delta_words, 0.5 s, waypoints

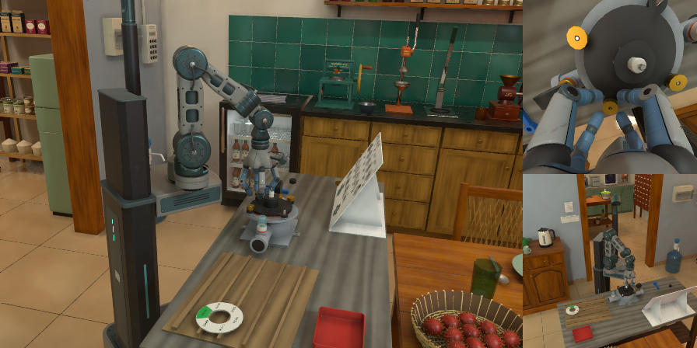R 9 585 1450, 0 100 1, -99 0 -16, 39, tips 0 -29 157, 29 0 157, 0 29 157, -29 0 157. Base. Camera 705, 1 34 94, 100 -3 0

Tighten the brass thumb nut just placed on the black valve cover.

R right 0 cw 1 close 22t500510500i491500500m500490500r509500500 B500500500
